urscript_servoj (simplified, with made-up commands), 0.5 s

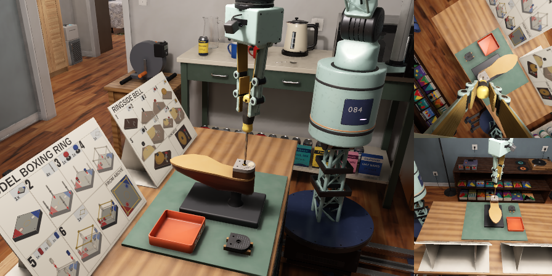R joints 41 41 82 0 57 -162, 697 -572 1162, 0 0 -100, -86 -52 0, 32. Torso joints 229. Base. Camera 1602 -733 1505, -90 5 -43, 6 100 1
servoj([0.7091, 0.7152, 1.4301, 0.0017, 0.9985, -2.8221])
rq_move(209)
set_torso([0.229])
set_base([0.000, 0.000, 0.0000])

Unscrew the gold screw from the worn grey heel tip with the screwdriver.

servoj([0.7094, 0.7137, 1.4307, 0.0027, 0.9975, -2.1217])
rq_move(255)
